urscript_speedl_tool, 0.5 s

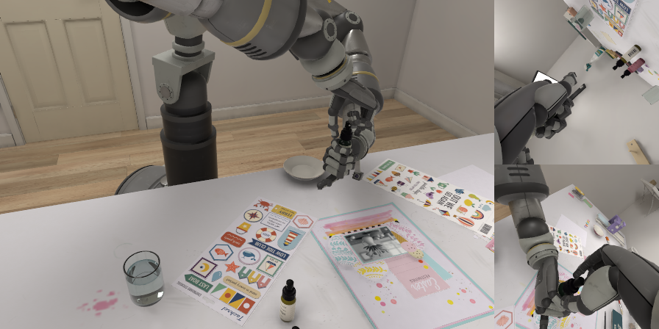R 183 310 596, -3 100 0, 98 3 21, 19, tips 12 18 104, 13 61 106, 5 37 62, -8 34 56, -18 33 50. L 191 373 537, 21 -12 -97, 98 10 19, 0, tips 45 -84 65, 20 -39 47, 4 -28 51, -10 -27 50, -24 -36 60. Camera 1293, 0 54 84, 100 0 0

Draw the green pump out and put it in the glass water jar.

speedl(in_tool([0.000, 0.002, 0.000, 0.00, 0.01, 1.64]), a=5) # right
rq_move(195) # right
set_thumb([0.000, 0.000, 0.000]) # right
set_index([0.000, 0.000, 0.000]) # right
set_middle([0.000, 0.000, 0.000]) # right
set_ring([0.000, 0.000, 0.000]) # right
set_little([0.000, 0.000, 0.000]) # right
speedl(in_tool([0.000, 0.000, 0.000, 0.00, 0.00, 0.00]), a=5) # left
rq_move(255) # left
set_thumb([0.000, 0.000, 0.000]) # left
set_index([0.000, 0.000, 0.000]) # left
set_middle([0.000, 0.000, 0.000]) # left
set_ring([0.000, 0.000, 0.000]) # left
set_little([0.000, 0.000, 0.000]) # left
